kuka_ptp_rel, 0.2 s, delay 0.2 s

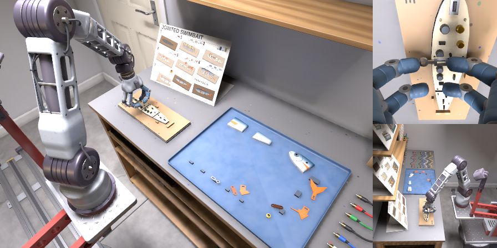R joints -31 20 120 -11 45 38, 702 198 62, 1 -15 -99, 100 3 0, 31, tips 18 -25 131, 18 22 131, -18 17 129, -18 -16 129. Torso joints 303. Base. Camera 290 -616 806, 44 54 -72, 70 -71 -9

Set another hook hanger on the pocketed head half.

PTP_REL {A1 0.03, A2 0.18, A3 0.02, A4 0.08, A5 -0.19, A6 0.27}
GRIP(16.2)
